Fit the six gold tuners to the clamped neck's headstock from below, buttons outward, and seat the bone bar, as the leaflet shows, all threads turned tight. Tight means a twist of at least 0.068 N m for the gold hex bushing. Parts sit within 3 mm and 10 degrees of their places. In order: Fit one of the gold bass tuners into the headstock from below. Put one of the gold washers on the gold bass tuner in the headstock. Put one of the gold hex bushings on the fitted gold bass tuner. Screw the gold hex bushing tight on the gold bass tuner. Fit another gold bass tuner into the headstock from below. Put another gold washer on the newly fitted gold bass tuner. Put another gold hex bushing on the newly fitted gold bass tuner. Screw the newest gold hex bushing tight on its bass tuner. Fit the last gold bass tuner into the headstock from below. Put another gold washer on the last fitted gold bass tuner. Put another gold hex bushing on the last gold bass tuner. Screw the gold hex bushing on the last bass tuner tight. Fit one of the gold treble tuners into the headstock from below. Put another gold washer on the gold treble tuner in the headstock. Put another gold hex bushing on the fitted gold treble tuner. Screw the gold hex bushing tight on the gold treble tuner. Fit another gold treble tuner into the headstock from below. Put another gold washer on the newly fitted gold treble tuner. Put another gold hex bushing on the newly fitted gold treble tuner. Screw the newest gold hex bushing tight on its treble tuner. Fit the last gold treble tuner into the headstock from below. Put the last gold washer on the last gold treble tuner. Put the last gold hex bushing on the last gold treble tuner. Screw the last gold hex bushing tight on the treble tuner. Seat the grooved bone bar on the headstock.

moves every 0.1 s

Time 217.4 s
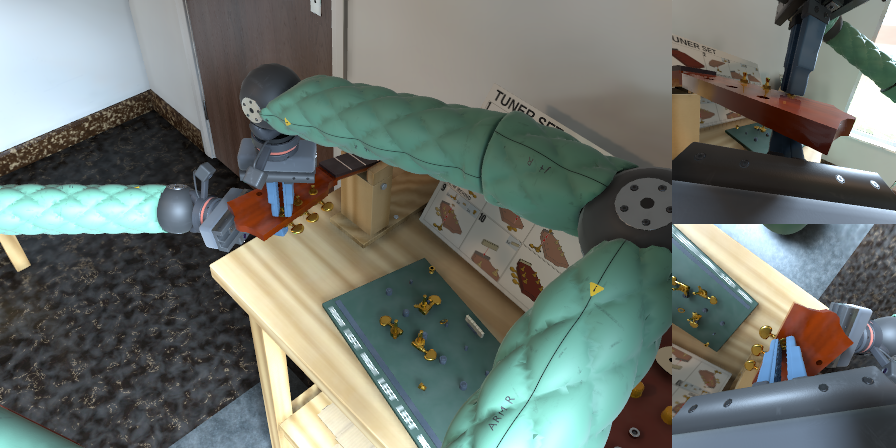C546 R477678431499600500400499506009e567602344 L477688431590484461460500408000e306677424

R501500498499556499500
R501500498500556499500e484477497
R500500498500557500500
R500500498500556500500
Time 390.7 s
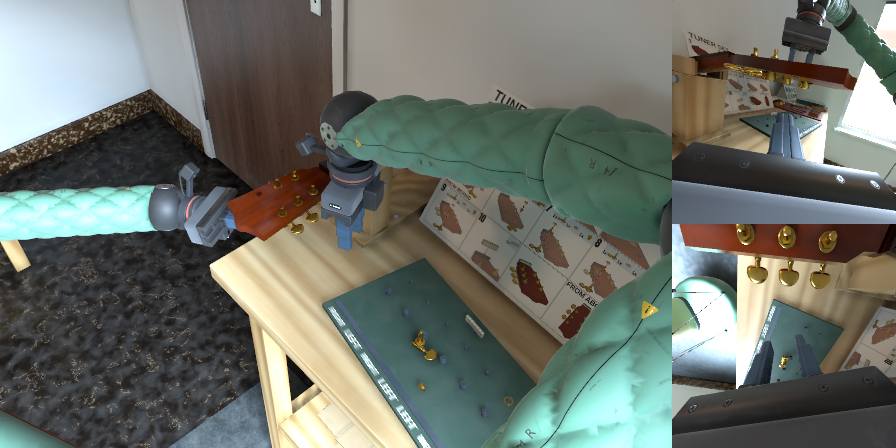C546 R506683418499600500541500591031e570581321 L467697442590481460459500409000e302682421

R544536465500491499500
R542538467500491500500 L500500499
R542541468500490500500
R539543470500490500500e538537481
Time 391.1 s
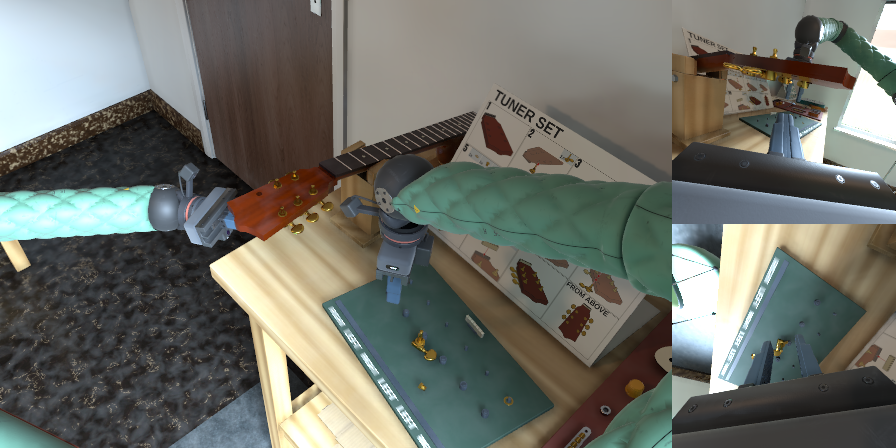C546 R523699405500600500528500596031e586590310 L467697442590481460459500409000e302682420

R534541474500491499500e541549483
R526534481500494499500e536550487
R516524488500496500500e521534494
R506511495e507514501
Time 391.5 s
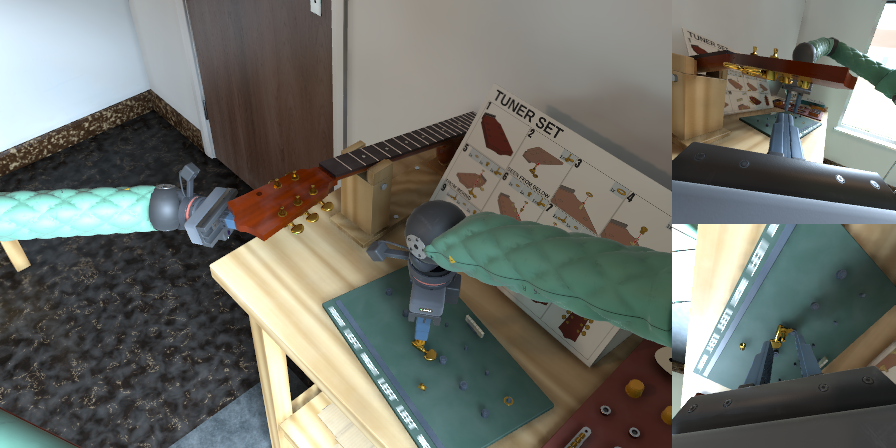C546 R533712398500600500520500598031e599607303 L467697442590481460459500409000e302682420

Re501505504
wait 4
R500500499
hold
hold
